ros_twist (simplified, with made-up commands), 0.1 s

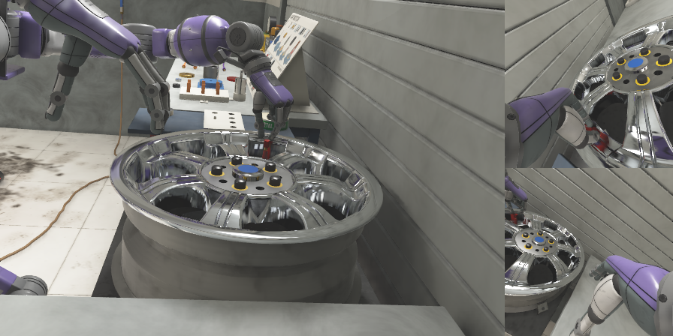R 418 -310 1043, 0 0 -100, 100 0 0, 96, tips 15 -12 123, 21 106 124, 4 106 125, -13 107 122. L 679 137 893, 0 1 -100, -72 70 1, 4, tips 19 -32 124, 16 -58 124, 7 -45 63, -10 -43 56. Base. Camera 525 -830 1197, 12 92 -37, 99 -9 10

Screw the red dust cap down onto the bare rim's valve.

right_twist: {linear: {x: 0.000, y: 0.000, z: 0.000}, angular: {x: 0.00, y: 0.00, z: 0.00}}
right_gripper: {position: 0.096}
right_thumb: {thumb_x: 0.000, thumb_y: 0.000, thumb_z: 0.000}
right_index: {index_x: 0.000, index_y: 0.000, index_z: 0.000}
right_middle: {middle_x: 0.000, middle_y: 0.000, middle_z: 0.000}
right_ring: {ring_x: 0.000, ring_y: 0.000, ring_z: 0.000}
left_twist: {linear: {x: -0.001, y: 0.007, z: -0.002}, angular: {x: -0.03, y: -0.06, z: 1.57}}
left_gripper: {position: 0.004}
left_thumb: {thumb_x: -0.029, thumb_y: 0.002, thumb_z: 0.001}
left_index: {index_x: -0.010, index_y: -0.019, index_z: -0.001}
left_middle: {middle_x: 0.000, middle_y: 0.020, middle_z: 0.020}
left_ring: {ring_x: 0.000, ring_y: 0.000, ring_z: 0.040}
cmd_vel: {linear: {x: 0.000, y: 0.000}, angular: {z: 0.00}}
